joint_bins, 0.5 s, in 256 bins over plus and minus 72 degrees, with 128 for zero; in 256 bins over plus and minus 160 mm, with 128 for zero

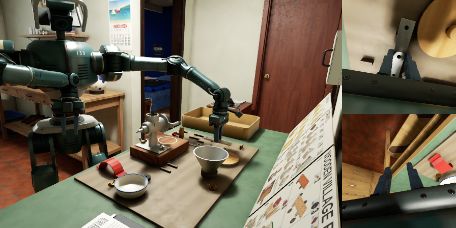R joints 91 6 -105 135 -111 97 -31, 259 -27 126, 34 -12 -93, 33 94 0, 33. L joints 93 64 -120 57 -73 67 12, 469 575 60, 0 0 -100, 39 -92 0, 24. Torso joints 466. Base. Camera 1195 -142 450, -82 51 -27, 53 85 3

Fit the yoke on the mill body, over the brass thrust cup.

128 128 128 128 128 128 128 76 133 159 143 151 160 137 110 39 128 128 128 128
